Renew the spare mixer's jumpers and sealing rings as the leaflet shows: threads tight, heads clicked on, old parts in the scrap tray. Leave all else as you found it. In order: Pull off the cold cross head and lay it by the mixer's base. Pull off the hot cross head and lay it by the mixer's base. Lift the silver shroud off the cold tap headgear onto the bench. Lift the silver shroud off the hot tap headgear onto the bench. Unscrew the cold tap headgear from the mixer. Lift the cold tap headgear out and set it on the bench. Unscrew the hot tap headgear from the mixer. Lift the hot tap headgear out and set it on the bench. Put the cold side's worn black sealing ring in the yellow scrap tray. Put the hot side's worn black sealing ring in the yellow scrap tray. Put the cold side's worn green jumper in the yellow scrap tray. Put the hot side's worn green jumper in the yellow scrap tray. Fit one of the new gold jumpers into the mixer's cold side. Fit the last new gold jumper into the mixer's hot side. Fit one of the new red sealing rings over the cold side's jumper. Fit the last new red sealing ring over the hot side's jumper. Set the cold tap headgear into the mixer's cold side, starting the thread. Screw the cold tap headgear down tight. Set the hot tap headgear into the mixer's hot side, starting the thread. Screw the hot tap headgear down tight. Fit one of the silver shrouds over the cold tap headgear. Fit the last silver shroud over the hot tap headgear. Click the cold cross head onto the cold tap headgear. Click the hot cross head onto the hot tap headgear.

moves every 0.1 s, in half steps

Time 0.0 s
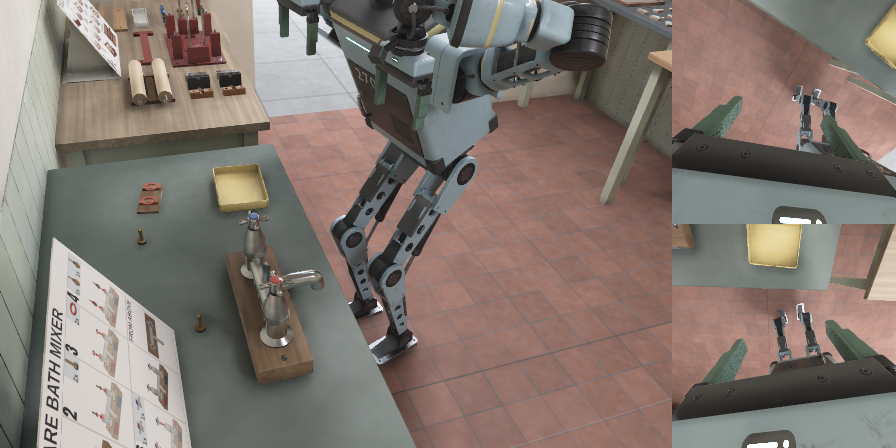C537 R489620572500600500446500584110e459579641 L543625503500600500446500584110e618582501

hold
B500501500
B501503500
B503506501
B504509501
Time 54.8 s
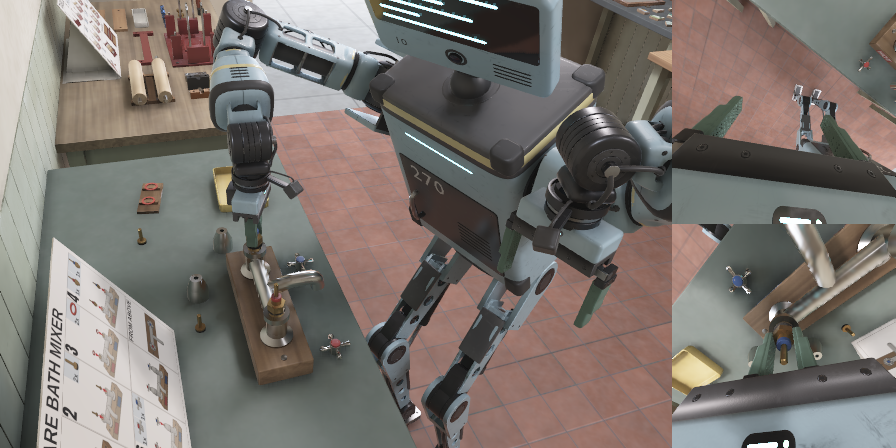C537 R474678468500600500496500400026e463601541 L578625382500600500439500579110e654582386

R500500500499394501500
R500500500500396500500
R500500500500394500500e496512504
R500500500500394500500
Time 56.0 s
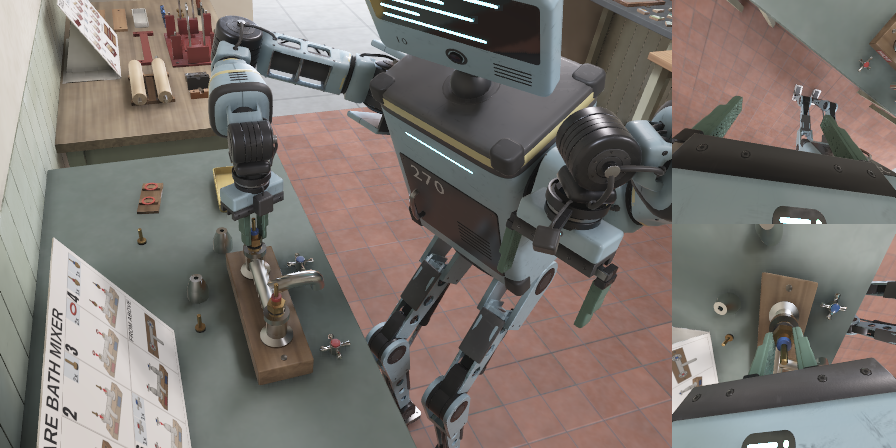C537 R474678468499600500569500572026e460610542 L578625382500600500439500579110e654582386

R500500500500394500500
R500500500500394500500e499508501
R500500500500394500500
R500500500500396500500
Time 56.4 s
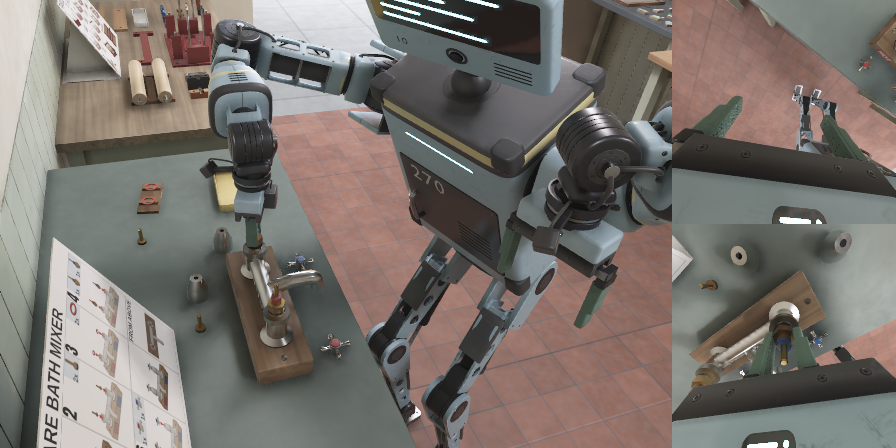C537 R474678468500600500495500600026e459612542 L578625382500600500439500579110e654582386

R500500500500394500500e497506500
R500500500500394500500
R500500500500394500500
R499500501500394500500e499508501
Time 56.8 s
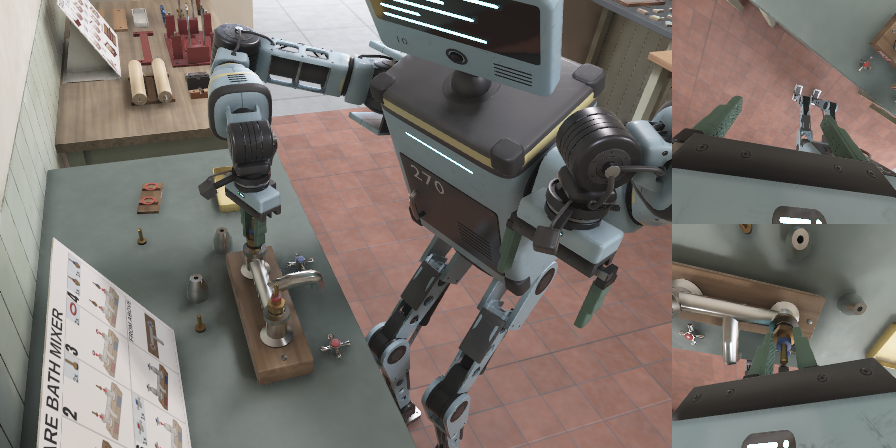C537 R474678467500600500425500566026e459614543 L578625382500600500439500579110e654582386

R499500501500394500500
R499500501500402500500
R499500501500440500500
R499500501500480500500
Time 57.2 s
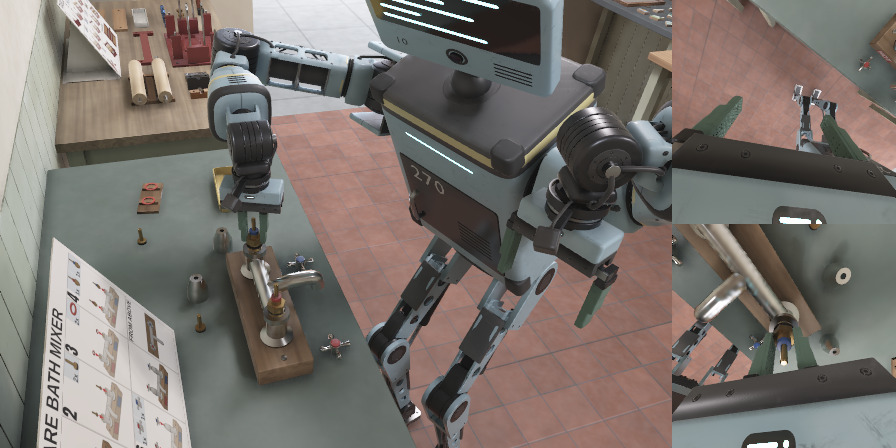C537 R474678467500600500400500506026e459616543 L578625382500600500439500579110e654582386

hold
hold
R499500501500500500515
hold
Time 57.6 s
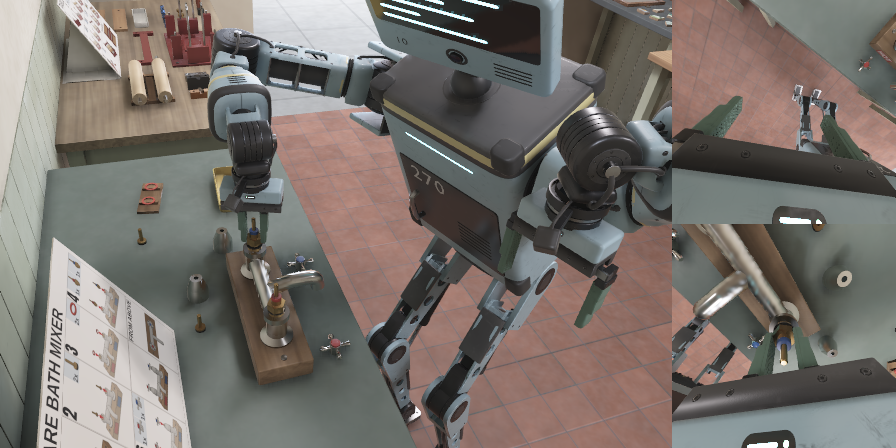C537 R474678468500600500400500504034e459616543 L578625382500600500439500579110e654582386

hold
hold
R501500499500524500500e501490499
R501500499500566500500
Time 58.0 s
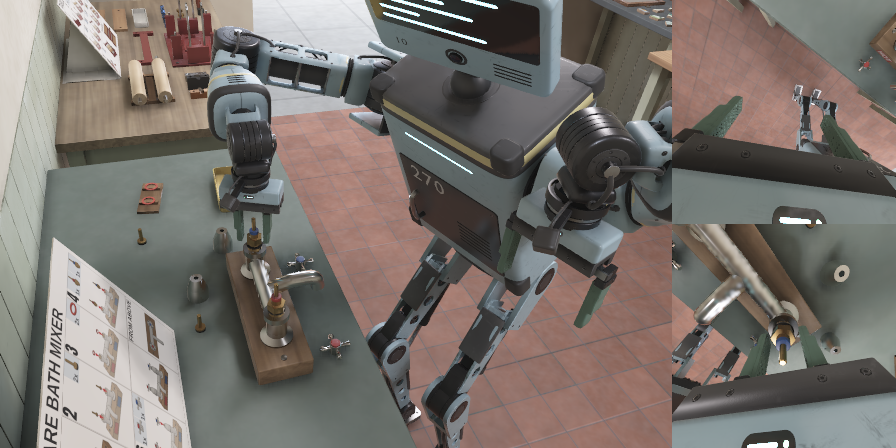C537 R474678468500600500402500518041e459615543 L578625382500600500439500579110e654582386

R500500500500594500500
R501500501500604500500e501490501
R500500500500604500500
R500500500500602500500
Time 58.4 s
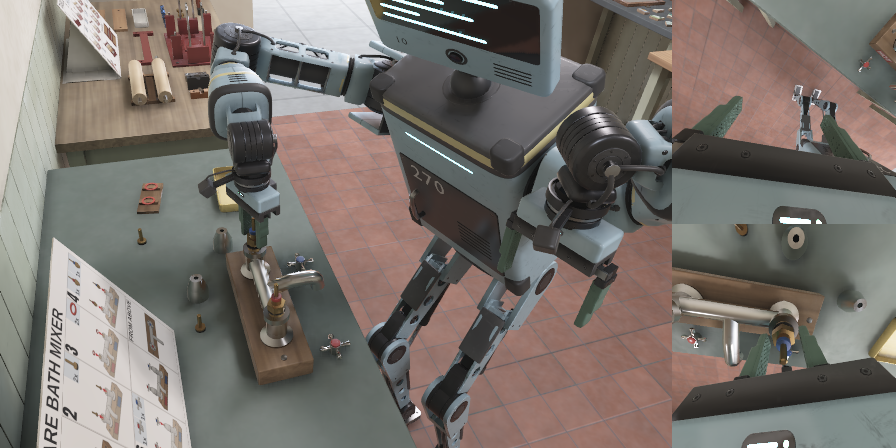C537 R474678468500600500443500582041e459613543 L578625382500600500439500579110e654582386

R500500500500602500500e500490500
R500500500500604500500
R500500500500604500500
R500502500499604499500e503490500
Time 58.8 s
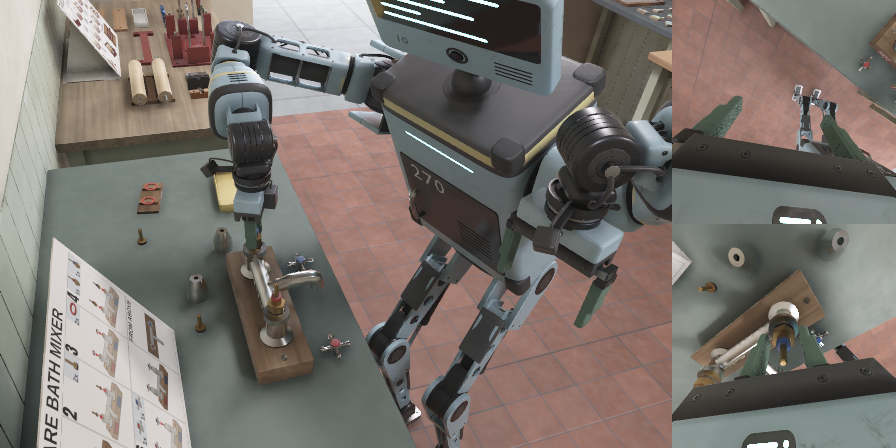C537 R474678468500600500518500598041e459612542 L578625382500600500439500579110e654582386

R500498500499604499500
R500498500500604500500
R500502500500604500500e504486496
R500500500500604500500
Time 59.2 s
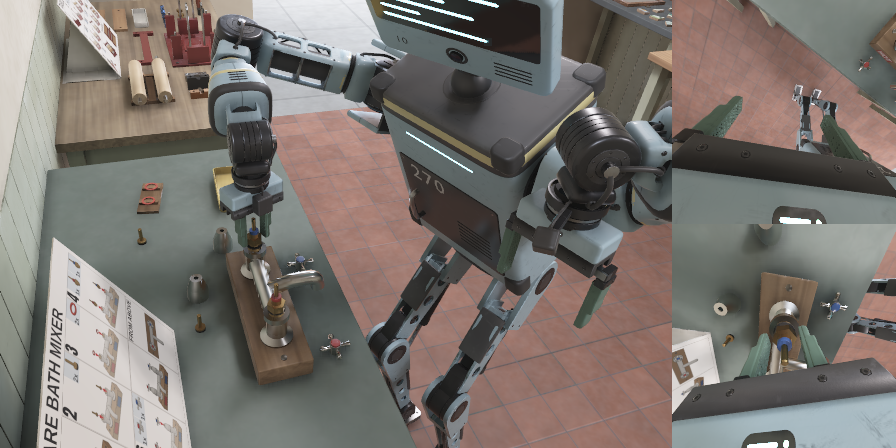C537 R474679468500600500583500556041e460609542 L578625382500600500439500579110e654582386

R501498501500602500500
R500498500500602500500
R500502500500604500500e503490497
R500500500500604500500
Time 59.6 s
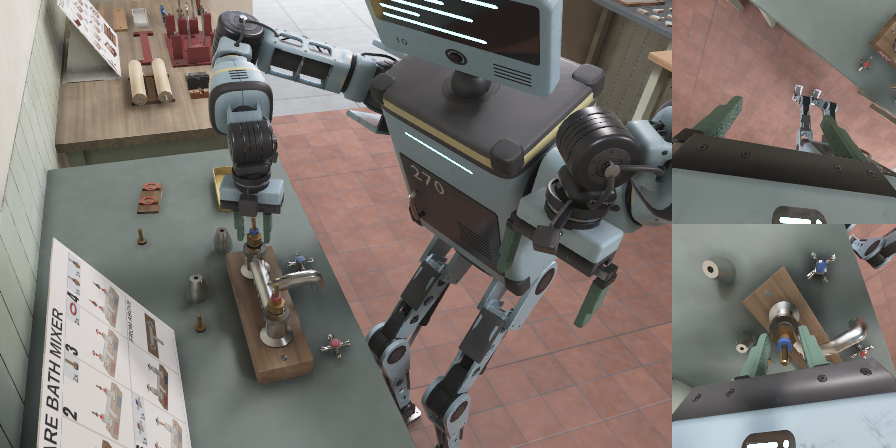C537 R474678468500600500598500481041e461607542 L578625382500600500439500579110e654582386

R500500500500604500500e504486496
R500500500501604499500
R499498499500604500500
R500500500500602500500e506484498
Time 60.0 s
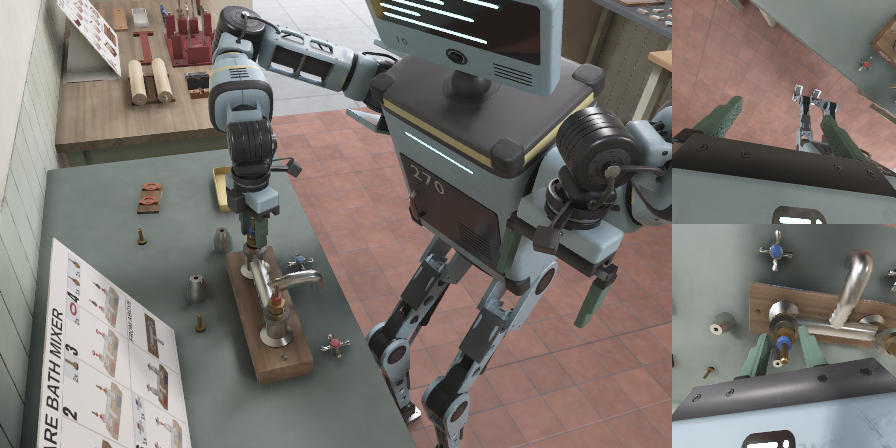C537 R474678468500600500555500417041e461605542 L578625382500600500439500579110e654582386

R501502501500604500500
R501500499500604500500
R501500499500604500500e507480493
R500500500500604500500
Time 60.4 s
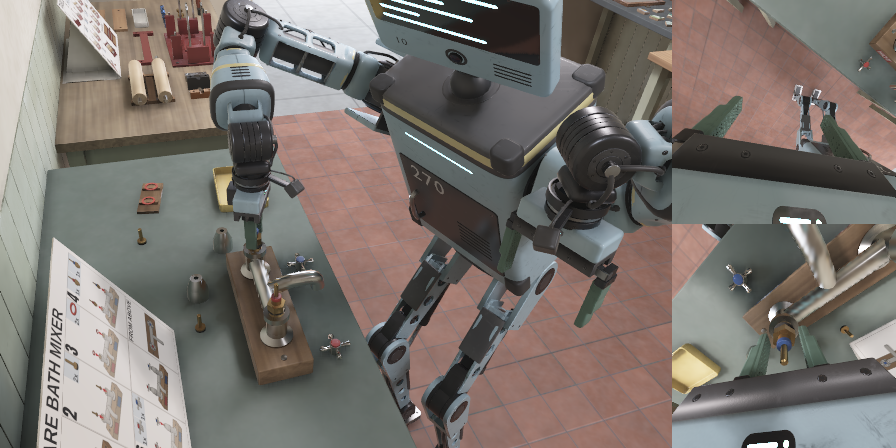C537 R474678468500600500480500402041e463601541 L578625382500600500439500579110e654582386

R500500500500586500500
R500500500500554500500
R500500500500526500500
R500500500
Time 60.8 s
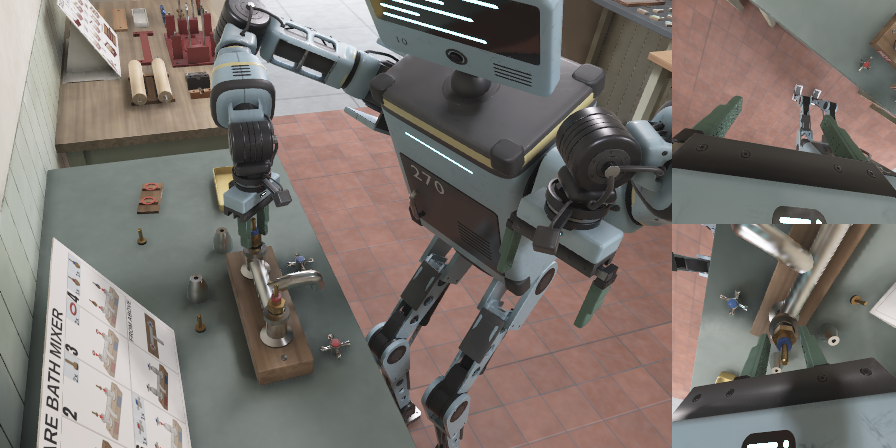C537 R474678468500600500446500416041e463599540 L578625382500600500439500579110e654582386

R500500500501502499500
R500500500501500499460
hold
R500500500
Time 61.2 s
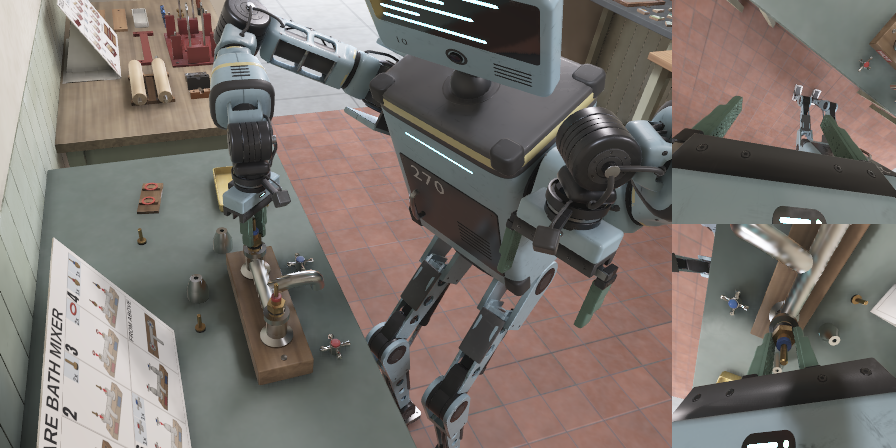C537 R474678468500600500446500416027e463599540 L578625382500600500439500579110e654582386

hold
R500500500500492500500
R500500500500456500500
R500500500500416500500e496510504
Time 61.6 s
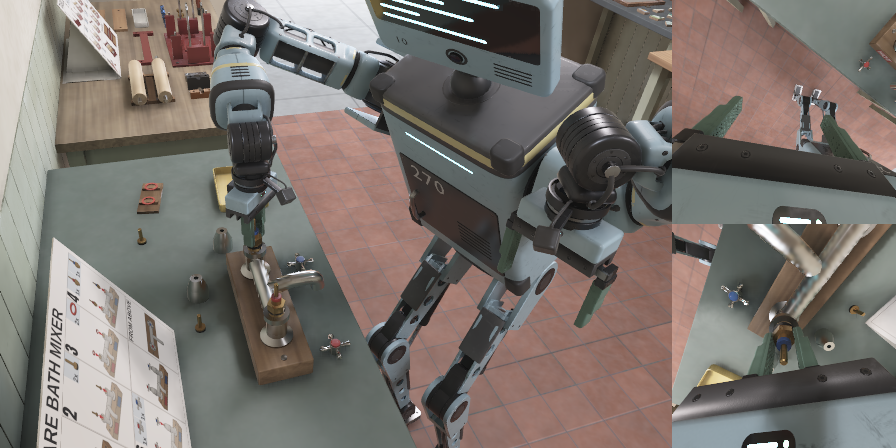C537 R474678468500600500467500406027e463600540 L578625382500600500439500579110e654582386

R500500500499398501500
R500500500499396501500
R500500500500394500500e494514508
R500500500499394499500
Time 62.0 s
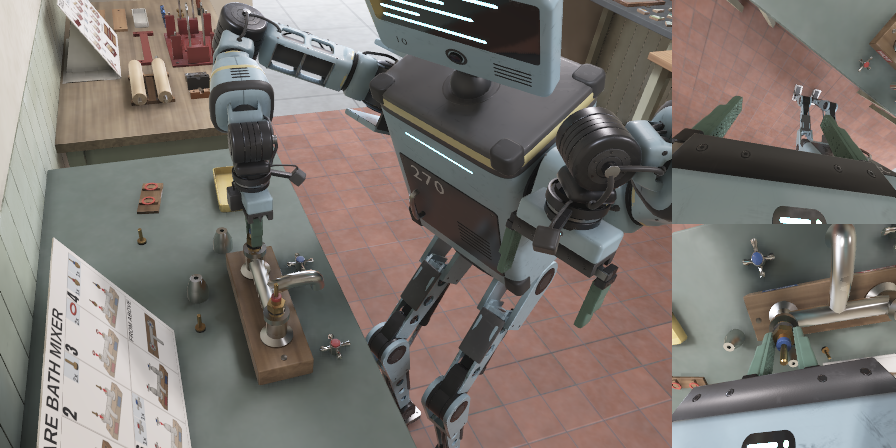C537 R474678468500600500545500411027e462603541 L578625382500600500439500579110e654582386

R500500500499394499500
R500500500500394500500e497508503
R500500500500396500500
R500500500499394499500
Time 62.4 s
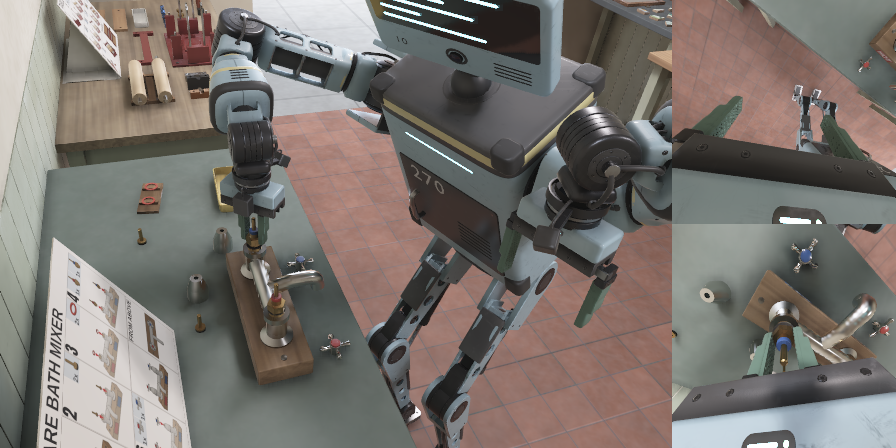C537 R474678468500600500595500470027e461606541 L578625382500600500439500579110e654582386

R500498500500394500500
R500498500500394500500e499506501
R500498500500396500500
R500498500500396500500
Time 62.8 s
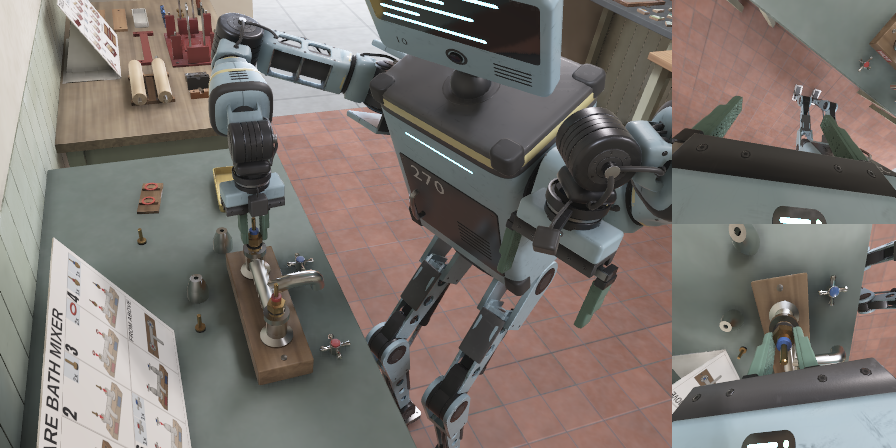C537 R474678468500600500588500548027e460608542 L578625382500600500439500579110e654582386

R500498500500394500500e497510505
R500498500500394500500
R500498500500394500500
R500498500500394500500e499506501
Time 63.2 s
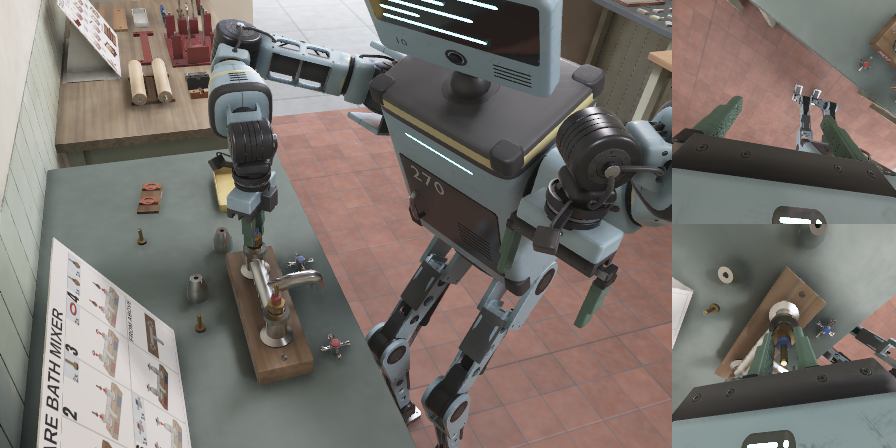C537 R474678468500600500526500596027e459611543 L578625382500600500439500579110e654582386

R500498500500396500500
R500498500500396500500
R500498500500394500500e499506501
R500498500500402500500
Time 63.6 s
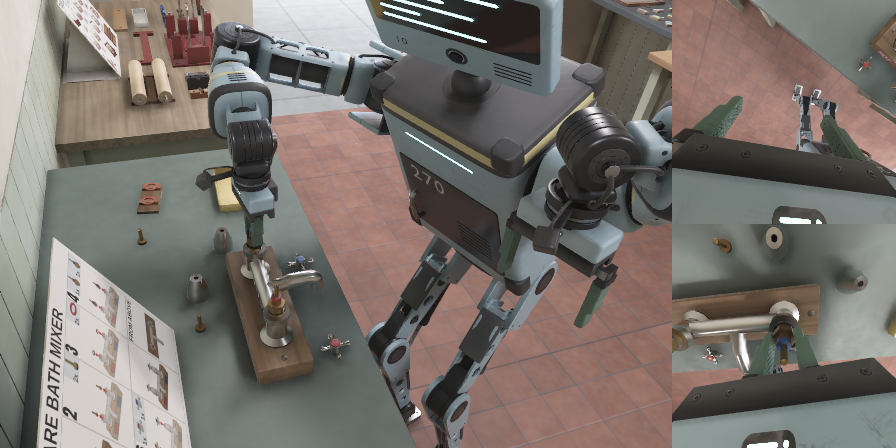C537 R474678468500600500450500586027e459613543 L578625382500600500439500579110e654582386

R500494500500440500500
R501492501500478500500
R500492500
hold
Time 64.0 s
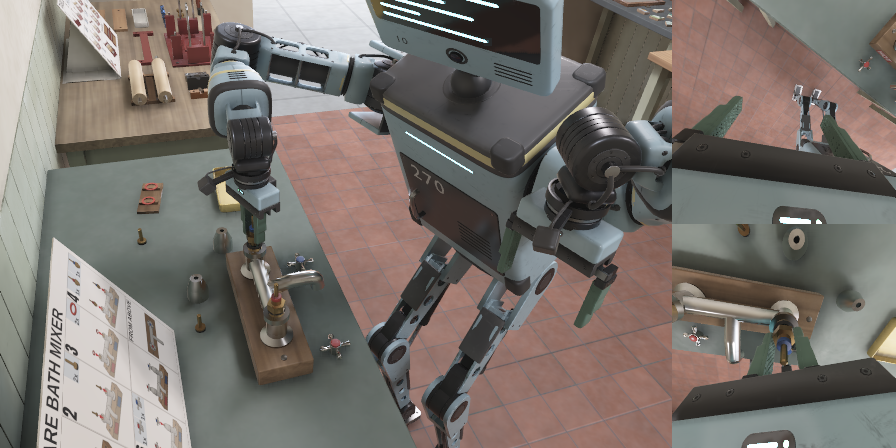C537 R474677468500600500435500576027e459613543 L578625382500600500439500579110e654582386

hold
hold
R501476501
R501452504500504500500
R502446520500526500500
